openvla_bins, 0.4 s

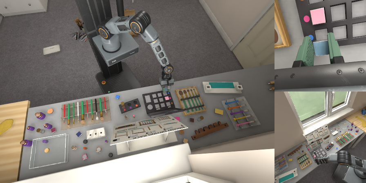R 221 -14 1072, 9 79 61, -98 18 -9, 29. Base. Camera 1804, 1 -43 -90

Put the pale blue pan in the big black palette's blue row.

130 142 134 128 128 128 72 128 128 128
